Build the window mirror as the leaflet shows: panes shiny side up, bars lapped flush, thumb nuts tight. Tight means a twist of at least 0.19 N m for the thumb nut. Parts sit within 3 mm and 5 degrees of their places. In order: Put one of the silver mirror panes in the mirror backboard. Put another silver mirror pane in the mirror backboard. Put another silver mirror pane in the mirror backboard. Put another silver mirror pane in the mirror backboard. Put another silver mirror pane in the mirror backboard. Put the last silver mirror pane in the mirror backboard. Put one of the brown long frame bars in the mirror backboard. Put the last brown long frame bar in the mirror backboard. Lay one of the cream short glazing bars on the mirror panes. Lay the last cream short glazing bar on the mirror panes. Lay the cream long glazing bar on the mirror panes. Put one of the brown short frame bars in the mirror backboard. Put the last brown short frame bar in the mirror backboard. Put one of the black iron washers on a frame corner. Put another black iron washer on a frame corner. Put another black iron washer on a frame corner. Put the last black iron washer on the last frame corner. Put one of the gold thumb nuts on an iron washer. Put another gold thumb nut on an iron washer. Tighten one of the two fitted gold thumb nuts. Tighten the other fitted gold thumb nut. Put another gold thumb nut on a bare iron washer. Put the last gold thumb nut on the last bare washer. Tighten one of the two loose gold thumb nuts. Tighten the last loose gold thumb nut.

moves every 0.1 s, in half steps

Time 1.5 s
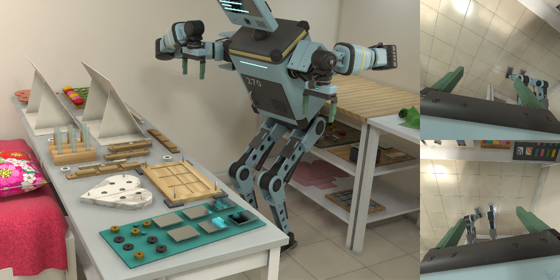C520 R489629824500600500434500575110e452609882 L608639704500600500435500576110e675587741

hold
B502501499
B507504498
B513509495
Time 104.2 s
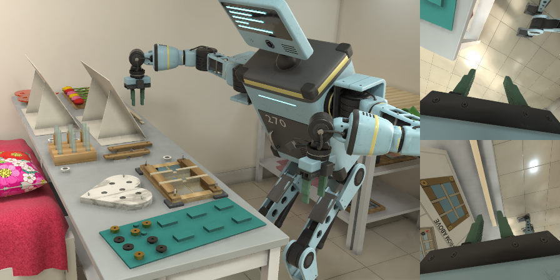C520 R426662811500600500590500544030e503607813 L581662578500600501576500565062e657612567

R503562494
R503564494
R502552496
R502540498
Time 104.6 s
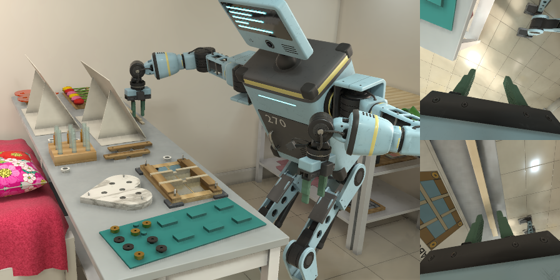C520 R426676810500600500590500544030e503607812 L581662578500600501576499565062e657612567

R502528500
hold
hold
R500500500
R500500500500500500470
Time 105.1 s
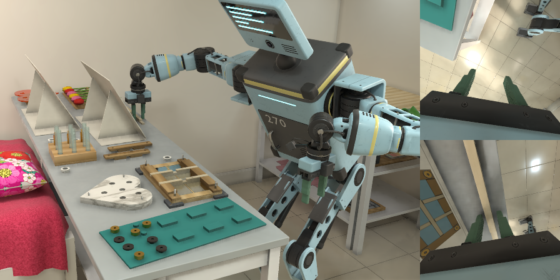C520 R426678810500600500590500544030e502608812 L581662578500600501576499565062e657612567

hold
hold
hold
hold
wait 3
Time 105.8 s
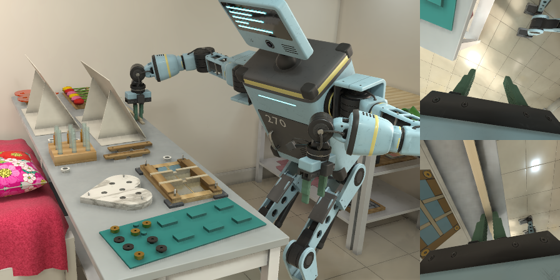C520 R426678810500600500590500544013e502608812 L581662578500600501576499565062e657612567

R500482500e500506502
R500462500
R500444500
R502434496
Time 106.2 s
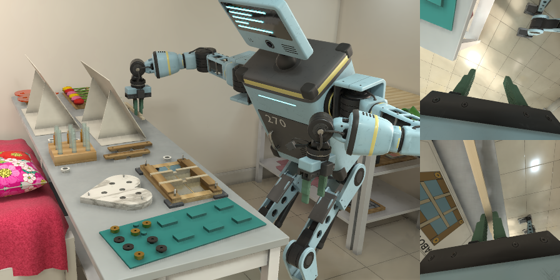C520 R426671810499600500590501544013e503608813 L581662578500600501576499565062e657612567

R509436471500502500500
R520448444e513496507
R531470416e517504508
R539490397500502500500
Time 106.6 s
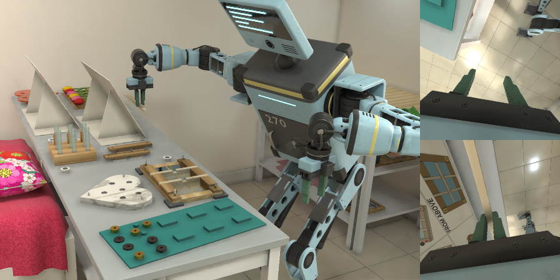C520 R429660801499600500590501543013e506607814 L581662578500600501576499565062e657612567

R541500391
R541502391498502498500
R541500389e485506494
R543500389e479508490
